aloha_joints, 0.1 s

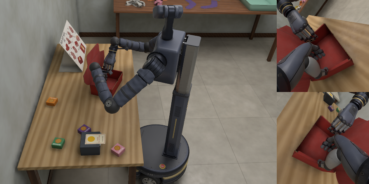R joints 36 30 -38 107 72 -86 -41, 445 -83 878, 4 -1 -100, -1 100 -1, 40, tips 11 19 123, 21 74 125, 4 74 125, -13 75 122, -28 77 109. L joints 40 36 -46 108 76 -79 -38, 444 87 877, 4 1 -100, -2 100 1, 40, tips 12 -19 122, 21 -74 125, 4 -74 125, -13 -75 122, -27 -77 109. Torso joints 685. Base. Camera -214 1536 2069, 20 -75 -62, -96 -29 4
[0.698, 0.627, -0.796, 1.878, 1.323, -1.372, -0.664, 0.41, 0.012, -0.019, 0.122, 0.021, -0.074, 0.125, 0.004, -0.074, 0.125, -0.013, -0.075, 0.122, -0.027, -0.077, 0.109, 0.620, 0.531, -0.663, 1.863, 1.256, -1.494, -0.722, 0.42, 0.011, 0.019, 0.123, 0.021, 0.074, 0.125, 0.004, 0.074, 0.125, -0.013, 0.075, 0.122, -0.028, 0.077, 0.109, 0.685, 0.000, 0.000, 0.000]

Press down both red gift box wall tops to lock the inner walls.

[0.716, 0.615, -0.795, 1.841, 1.345, -1.383, -0.678, 0.41, 0.017, -0.019, 0.125, 0.021, -0.074, 0.125, 0.004, -0.074, 0.125, -0.013, -0.075, 0.121, -0.028, -0.077, 0.109, 0.639, 0.522, -0.662, 1.828, 1.274, -1.501, -0.733, 0.43, 0.017, 0.018, 0.125, 0.021, 0.075, 0.125, 0.004, 0.076, 0.125, -0.013, 0.076, 0.122, -0.028, 0.077, 0.109, 0.680, 0.000, 0.000, 0.000]
